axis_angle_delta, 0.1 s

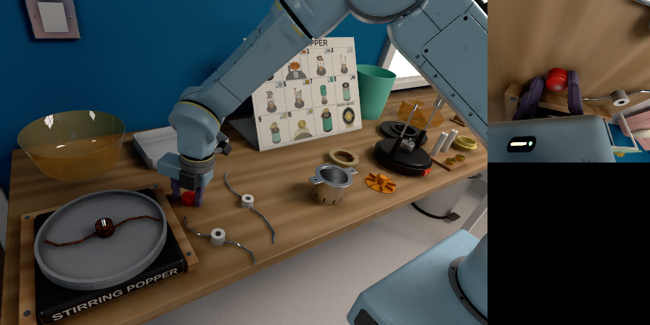R 500 346 13, -1 0 -100, -77 -64 0, 42. Camera 75 541 440, 67 -48 -57, -51 -85 11

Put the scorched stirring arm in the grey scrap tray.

position: -0.2 -0.1 1.2
